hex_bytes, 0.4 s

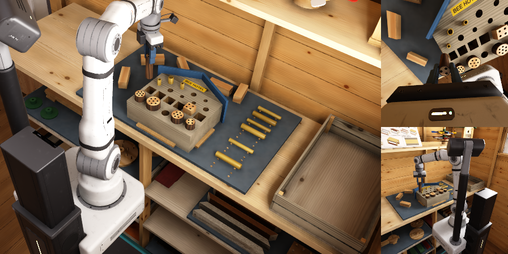R -67 945 1263, 0 100 0, 51 0 -86, 26. Base. Camera 2049, 6 71 70, 100 -9 0

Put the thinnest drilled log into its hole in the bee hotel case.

76BCA173A8118074E4FF4800800800
